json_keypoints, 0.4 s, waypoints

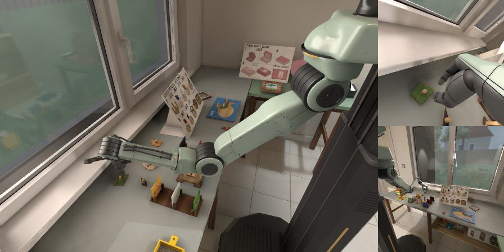R 758 72 73, -1 -1 -100, 42 -91 1, 12, tips 20 35 148, 21 78 151, 8 53 89, -13 49 79. Base. Camera 280 617 779, 23 -78 -59, -96 -27 -2
{"arm": {"points": [759.3, 73.2, 192.6, 751.6, 86.3, 72.5, 764.8, 57.6, 72.7], "thumb": [19.7, 34.8, 148.3], "index": [20.6, 78.4, 150.6], "middle": [8.1, 52.5, 89.3], "ring": [-13.5, 48.5, 79.3]}, "base": [0.0, 0.0, 0.000]}

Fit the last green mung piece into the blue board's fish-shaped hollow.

{"arm": {"points": [774.4, 88.6, 158.6, 767.9, 102.5, 38.6, 781.3, 73.8, 38.7], "thumb": [19.6, 34.8, 148.2], "index": [20.5, 78.5, 150.6], "middle": [8.0, 52.6, 89.2], "ring": [-13.5, 48.5, 79.4]}}
